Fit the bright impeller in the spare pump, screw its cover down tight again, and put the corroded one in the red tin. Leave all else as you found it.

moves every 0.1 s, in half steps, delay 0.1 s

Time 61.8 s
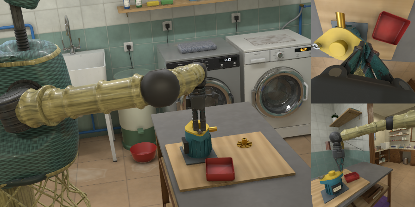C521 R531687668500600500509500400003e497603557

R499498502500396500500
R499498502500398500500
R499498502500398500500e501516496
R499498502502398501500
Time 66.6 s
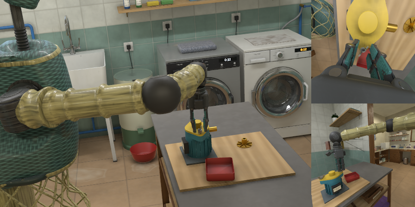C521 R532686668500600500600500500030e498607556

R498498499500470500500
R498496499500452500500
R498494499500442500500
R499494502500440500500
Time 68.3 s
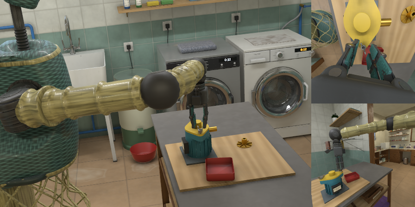C521 R531682668500600500592500461032e497603556

R500500500500596500500
R499498502500596500500e499488504
R500498500500596500500
R500500500500598500500
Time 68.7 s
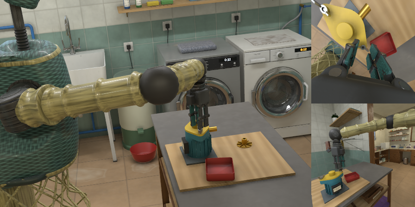C521 R531682669500600500544500410032e496599557

R500500500500598500500
R497504501500598500500e499488504
R497510501500600500500
R500518500500584500500
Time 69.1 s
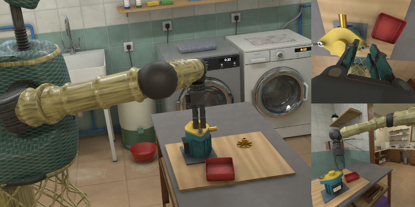C521 R531683668500600500472500404032e496596558

R500522500500560500500
R499516502500532500500
R499504502500512500500
hold
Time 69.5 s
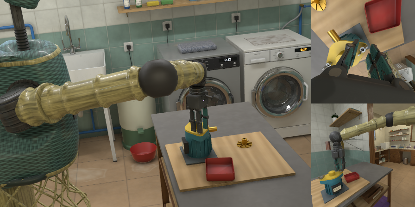C521 R531686668500600500438500421032e496595559

hold
R500500500500496500468
R499500502500486500500
R499500502500458500500e502516494
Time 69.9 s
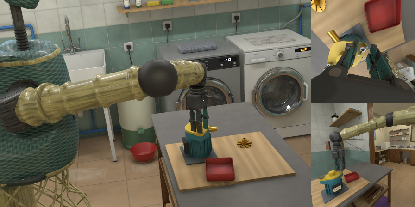C521 R531686668500600500440500420027e496596559

R500498500500428500500
R500500500500410500500
R500498500500404500500
R499498502500402500500
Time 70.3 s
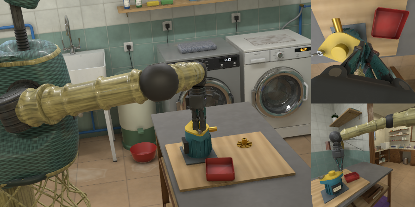C521 R531686668500600500490500400003e497599558

R499498502500402500500e502518494
R500500500500404500500
R500500500500402500500
R500496500500402500500
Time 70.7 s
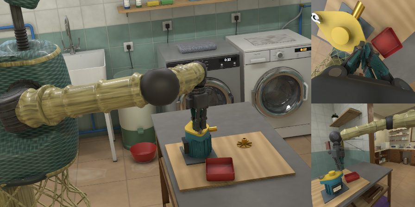C521 R531686668500600500559500419003e497602557

R498496499500402500500e501518492
R500498500500402500500
R500500500500408500500
R499500502500442500500
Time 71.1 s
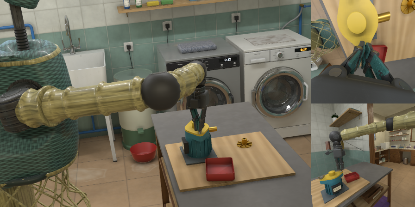C521 R531685668500600500598500479003e497605556

hold
hold
hold
R500498500500500500526
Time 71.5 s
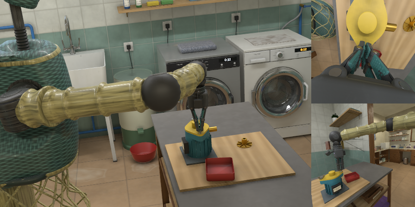C521 R531685669500600500600500496003e497605556

R500496500500506500500
R500490500500532500500
R499486502500564500500
R499484502500586500500e497486501
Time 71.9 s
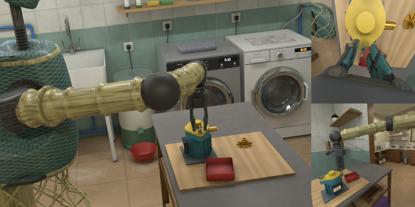C521 R531684668500600500598500480032e497603556

R499486502500598500500
R500492500500600500500
R500496500500598500500
R498500499500596500500e499488504
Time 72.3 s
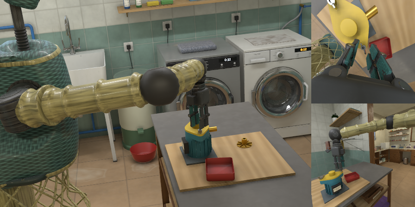C521 R531682669500600500560500420032e496599557

R500500500500596500500
R500500500500596500500
R499498502500596500500
R497500501500598500500e498484506
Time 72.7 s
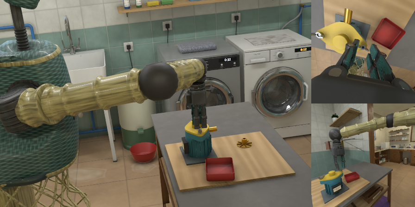C521 R531682668500600500493500400032e496595558

R499500502500598500500
R500504500500598500500
R500510500500600500500
R499516502500584500500e501494509
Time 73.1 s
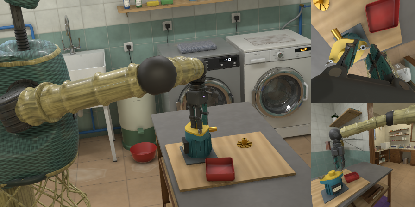C521 R531683668500600500428500431032e495591560

R499520502500560500500
R500516500500534500500
hold
hold
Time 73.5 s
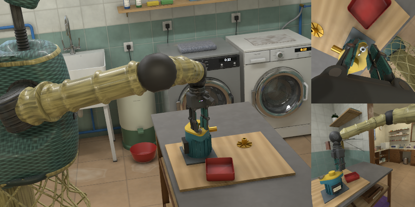C521 R531686669500600500407500463032e496592561

hold
R500500500
R500500500500498500468
R500500500500496500500
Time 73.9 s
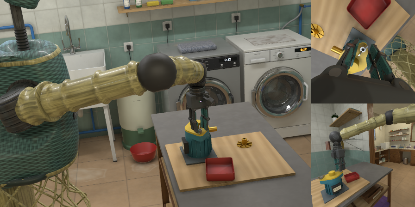C521 R531686669500600500407500462029e496592560

R500500500500480500500
R502500501500448500500
R500500500500420500500
R500498500500408500500e503524491
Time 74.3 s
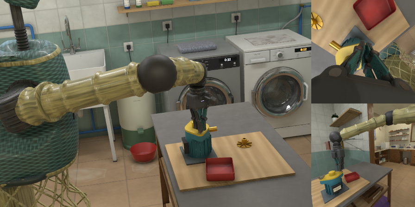C521 R532686669500600500426500433003e496593560

R500498500500404500500
R500498500500402500500
R500498500500402500500
R500500500500402500500
